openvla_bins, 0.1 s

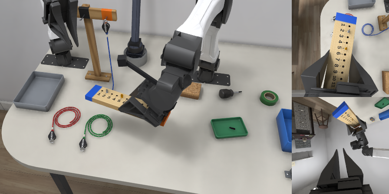R -192 -140 714, 49 86 -14, 80 -39 45, 16. L -54 15 768, -57 50 66, 39 -54 75, 60. Camera 767, 0 -67 -74

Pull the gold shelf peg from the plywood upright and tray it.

130 130 130 127 121 131 55 114 120 126 132 128 132 169
